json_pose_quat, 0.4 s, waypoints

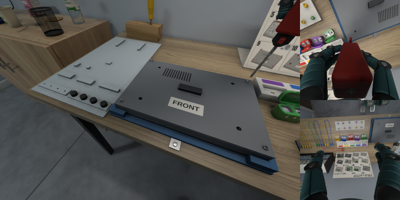R 398 -388 484, 0 0 -100, 0 100 0, 126, tips 0 -75 146, 12 74 147, -12 74 147. L 517 -140 191, -2 2 -100, 41 91 1, 35, tips 0 27 145, 12 -25 146, -12 -25 145. Base. Head 22 49. Camera 179 29 237, 61 24 -75, 37 -93 0
{"right": {"position": [0.398, -0.388, 0.484], "rotation": [0.001, 0.000, 1.000, 0.000], "gripper": 0.126, "thumb": [0.000, -0.075, 0.146], "index": [0.012, 0.074, 0.147], "middle": [-0.012, 0.074, 0.147]}, "left": {"position": [0.517, -0.140, 0.191], "rotation": [0.012, -0.207, -0.978, -0.007], "gripper": 0.035, "thumb": [0.000, 0.027, 0.145], "index": [0.012, -0.025, 0.146], "middle": [-0.012, -0.025, 0.145]}, "base": [0.000, 0.000, 0.000], "head": [0.379, 0.851]}

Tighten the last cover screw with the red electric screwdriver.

{"right": {"position": [0.398, -0.388, 0.485], "rotation": [0.002, 0.001, 1.000, 0.001]}, "left": {"position": [0.517, -0.141, 0.183], "rotation": [0.012, -0.212, -0.977, -0.007], "gripper": 0.020, "thumb": [0.000, -0.018, 0.120], "index": [0.012, 0.014, 0.126], "middle": [-0.012, 0.013, 0.126]}}
